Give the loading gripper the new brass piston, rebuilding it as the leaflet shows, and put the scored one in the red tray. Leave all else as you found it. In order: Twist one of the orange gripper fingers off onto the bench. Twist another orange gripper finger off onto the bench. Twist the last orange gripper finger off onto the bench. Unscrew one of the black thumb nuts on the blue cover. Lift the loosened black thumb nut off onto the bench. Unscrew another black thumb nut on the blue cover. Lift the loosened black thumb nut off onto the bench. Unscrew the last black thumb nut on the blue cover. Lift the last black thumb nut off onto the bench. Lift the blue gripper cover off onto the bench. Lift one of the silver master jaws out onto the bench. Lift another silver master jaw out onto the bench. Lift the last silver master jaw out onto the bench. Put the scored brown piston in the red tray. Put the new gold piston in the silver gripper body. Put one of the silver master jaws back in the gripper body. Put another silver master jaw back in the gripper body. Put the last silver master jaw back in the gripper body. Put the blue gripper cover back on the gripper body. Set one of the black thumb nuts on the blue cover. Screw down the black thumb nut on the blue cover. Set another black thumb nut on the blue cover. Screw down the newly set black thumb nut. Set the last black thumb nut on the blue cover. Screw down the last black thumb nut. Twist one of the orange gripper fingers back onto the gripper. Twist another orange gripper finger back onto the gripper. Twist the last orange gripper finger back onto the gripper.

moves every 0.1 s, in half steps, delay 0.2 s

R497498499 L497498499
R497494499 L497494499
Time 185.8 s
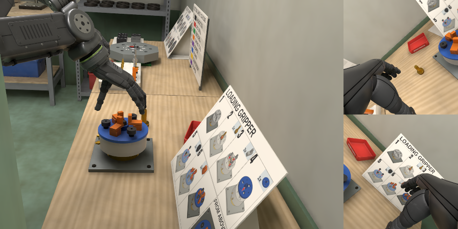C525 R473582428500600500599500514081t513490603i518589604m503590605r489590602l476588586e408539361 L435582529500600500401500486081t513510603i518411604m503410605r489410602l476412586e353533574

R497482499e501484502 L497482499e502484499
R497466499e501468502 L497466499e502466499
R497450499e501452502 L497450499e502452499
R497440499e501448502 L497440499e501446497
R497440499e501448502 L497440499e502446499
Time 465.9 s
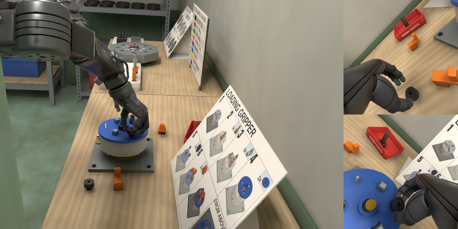C525 R477616466483598498598518511025t509520604i520558605m504557605r492534550l482533545e442535399 L463633536500600500400500492034t512484604i519438605m505437605r492466555l482467550e395558587

R497498499502360499500t500499500
R498498501502362499500t501498500m501500500r500500502l500500501
R497498499503362501500m501501500l500500502
R495500498503360501500t502505500i500497500m501497500r500500505l500499504e512576519
R495500498503358501500i500496500m500496500
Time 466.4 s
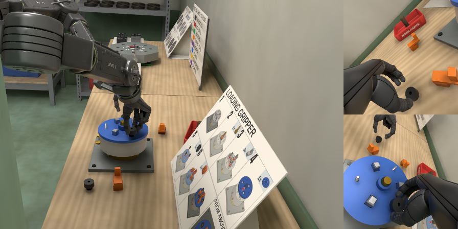C525 R477616466496598482530519593029t511518604i520560605m505559605r492534551l482533546e441543391 L463633536500600500400500492034t512484604i519438605m505437605r492466555l482467550e395558587

R493498499503384501500i500496500
R496498500501468502500i499499500m500501500e504510516
R497500499500558500500t500508498i499497499m500499499r499500498l500501499
R501498497500618500500t500515496i499496499m500496499l501500498
R501498497502638499500t500515495i499494498m500495498r500500497e488432473
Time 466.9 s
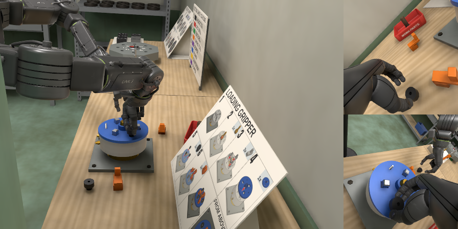C525 R477616466507598484462518591025t513521605i520558605m505557605r492534556l482532550e442550394 L463633536500600500400500492034t512484604i519438605m505437605r492466555l482467550e395558587

R500498500502638499500t503515496i499492498m500493498l501500498
R498498501502638499500t506513496r500500498l501500498e495434507
R497496499502638499500t509513497r500500498
R496496500504640498500t512512497r500500498l500500498
R496496500503642496500
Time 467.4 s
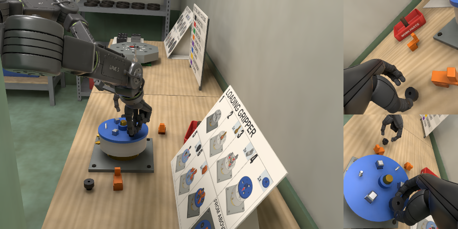C525 R477617466492598483547519586019t505525603i520557605m505555604r492533552l483533547e440538391 L463633535500600500400500492034t512484604i519438605m505437605r492466555l482467550e395558588

R497498499501642497500t514513497i498492498r500500498l500500498e514502552
R496498502499642498500e516502569
R495498503499632498500t516511497r500501498l500501499e513494577
R495496507499592498500t509510498i499493499m500497500
Rt509506499i500494499m500499500
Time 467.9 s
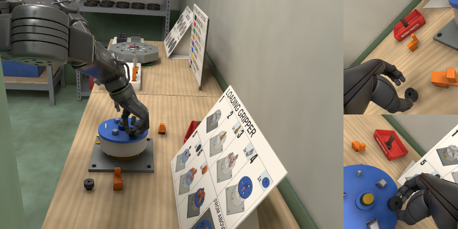C525 R477617464482598501598518502013t504528602i520556605m505552603r492533550l482533544e442536398 L463633535500600500400500493034t512484604i519438605m505437605r492466555l482467550e395558587

R498496514497514499500t510502501i500496500m500501501r499501499l500501499
Rt510499502i500497500m500502501
Rt511498502m500502501l500501500
Ri500498499m500502501r500501501l500500501 L497504504
R498496510500492500500t511496502i500500499m500504501r500500503l501499502 L498522505
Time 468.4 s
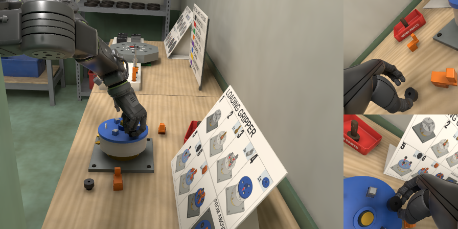C525 R477616464484599507591517463011t502530602i520555605m505551604r491535548l482534543e443535405 L463633535500600500400500492034t512484604i519438605m505437605r492466555l482467550e395558587

R498492510500488500500t511491502i500504500m500507501l501499504 L498540505t500497500i501503500m500503500
R497488508t511489502i500506500m500509501r500499506l500499503 L498544505t500495500i501505500m500505500
R498484505t508492500i500505500m500507500 L497534504i500505500
R497480499t504495500r500499504l500500501 L497518499t500495500i500505500m500505500
R498474496t501498500l500500501 Lt500496500i500504500m500505500
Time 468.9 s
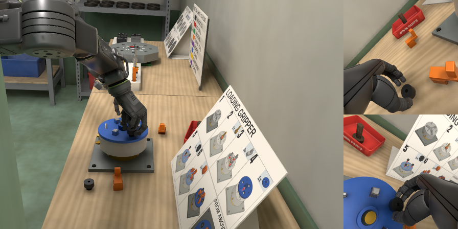C525 R477615466484599506593517468029t511518605i520560605m505560605r491534553l482533547e443534405 L463639536500600500400500492028t512481604i520441605m505440605r492466555l482467550e396561587

R497468495l500500501 Lt500498500i500501500m500501500
R498466496t499501500l500500501 Lt501493498i499504499m500502499r500500499l500500499
R499476498l500500501 Lt502487496i499507498m500503498r500500497l500500498
Rl500500501 Lt502486496m500505498l501500498
Lt502486496i499510497m500506498l501500498
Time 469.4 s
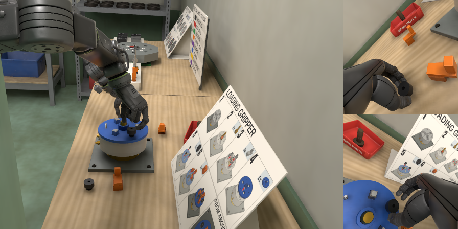C525 R477609466484599506593517468035t513516604i520563605m505563605r491534556l482533548e442531404 L463641536500600500400500492022t512478604i520443606m505444605r492466555l482467549e396561586

Rl501500501 Lr500500498l501500498
Lt502489498i498509498m500504499r500500498
L499496498t502491498i498507498m500502499r500500498l500500498
L499482498r500500498l500500498
L499464498r500500498
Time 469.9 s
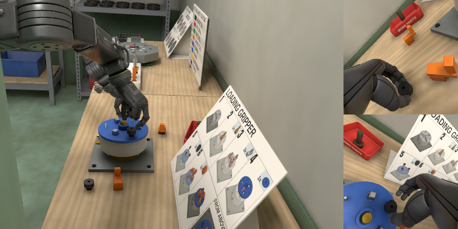C525 R477609466484599506593517468034t513516604i520563605m505563605r491534556l482533549e442531404 L463641536500600500400500492021t512478604i520444605m505445604r492467551l483467546e396561586

L496446497r500499498l500500498
L496442497
R496498497 L496456497t502488497m500503499l500499499
Lt502487497i499508498m500504499r500499499
Lt502485496i499509498
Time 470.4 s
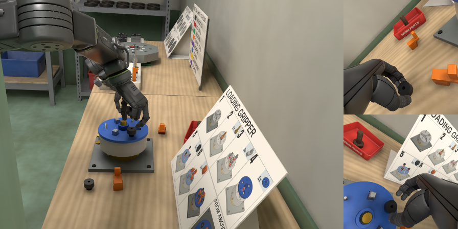C525 R477609466484599506593517468034t513516604i520563605m505563605r491534556l482533550e442531404 L463632536500600500400500492021t512478604i520443605m505445604r492466548l482467544e394558588

Ll500499499
Lt502486496r499499499
R496496497500494500500 L499492494i499510497m499505498
R493486490502474499500 L503474480
R486480482503452496500e487482453 L509452457
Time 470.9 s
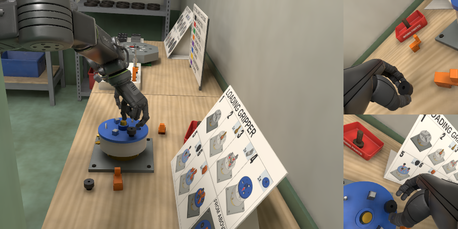C525 R477609466484599506593517468034t513516604i520563605m505563605r491534556l482533550e442531403 L463631536500600500400500492020t513477604i520443606m505445605r492465547l482465543e394558588

R475488466504436495500e480486427 L517442425497500499500
R466502452506430495500e474496412 L524440399e574482456
R459514443506428495500e469508403 L527442384497500499500m501503499r500499500e588482445
R458520441506428495500e465512403 L527442380497500499500e592482434
R456522442504426495500e459520404 L527442380e581482426
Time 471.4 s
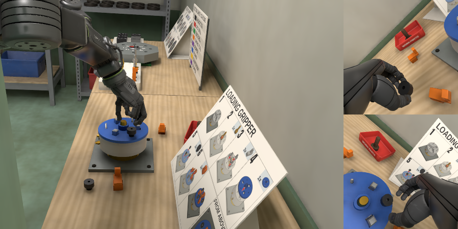C525 R472607460485599502599514506034t513516604i520563605m505563605r491534556l482533550e437529388 L466621523500600498400500492020t513477604i520443605m504446604r491464547l482465543e405554582

R454522443504426495500e454534404 L526444382496500500500e578482421
R454522443504426495500e448550401 L528444381e579468413
R456522442506428495500e445550409 L525454388496500500500e567450408
R457524444506428495500e445548421 L516486419e550456427
R459526447504428495500e446548431 L508516455496500497500e527480457
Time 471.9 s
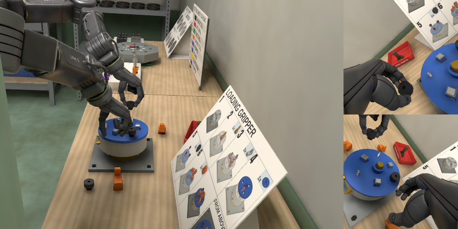C525 R463612448490599498581510558034t513516604i520563605m505563605r491534556l482533550e427536367 L473609497500600496400500492020t513477604i520443605m505446604r491464547l482465543e422548564

R462530454504426495500e455542449 L502524486
R468534460504426495500 L500514500
R472540467504426495500
R476544472504426495500
R481550476504426495500
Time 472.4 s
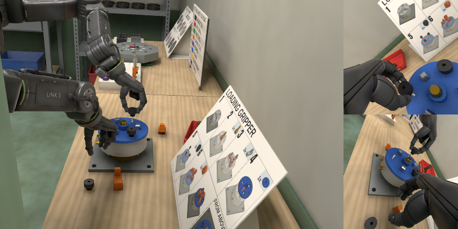C525 R456619437495600497539504592034t513516604i520563605m505563605r491534556l482533550e417545356 L474611489501600495400500492020t513477604i520443605m505446604r491464547l482465543e426546559

R484554482506426495500
R487556489506432495500
R491550496504440495500
R495534498503462496500
hold
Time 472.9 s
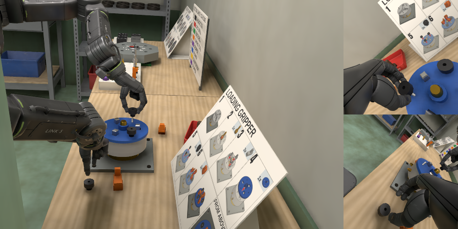C525 R452630432499600500487500599034t513516604i520563605m505563605r491534556l482533550e419555357 L475611489501600494400500492020t513477604i520443605m505446604r491464547l482465543e426546559

hold
hold
hold
hold
hold
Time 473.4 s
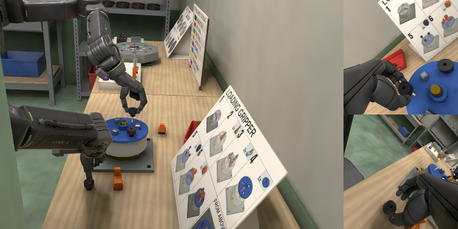C525 R452633432500600501475499597034t513516604i520563605m505563605r491534556l482533550e420556358 L475611489501600494400500492020t513477604i520443605m505446604r491464547l482465543e426546559

R499498503
L497498504
hold
Li498511497m500502500
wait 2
L498502501502500499500
